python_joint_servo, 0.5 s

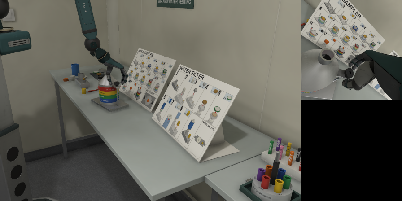R joints 49 54 117 -28 0, 398 -372 1000, 0 0 -100, 65 -76 0, 45, tips 15 16 124, 24 76 125, 6 77 125. Torso joints 902. Base. Camera -800 -1024 1412, 87 33 -36, 36 -93 0
arm.servo_j([0.862, 0.947, 2.038, -0.487, -0.006])
arm.gripper.move(0.045)
arm.move_thumb(0.015, 0.016, 0.124)
arm.move_index(0.024, 0.076, 0.125)
arm.move_middle(0.006, 0.077, 0.125)
torso.move(0.902)
base.move(0.000, 0.000, 0.000)

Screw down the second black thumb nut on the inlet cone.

arm.servo_j([0.863, 0.952, 2.052, -0.550, -0.004])
arm.gripper.move(0.067)
arm.move_thumb(0.015, 0.006, 0.124)
arm.move_index(0.024, 0.088, 0.125)
arm.move_middle(0.006, 0.088, 0.125)
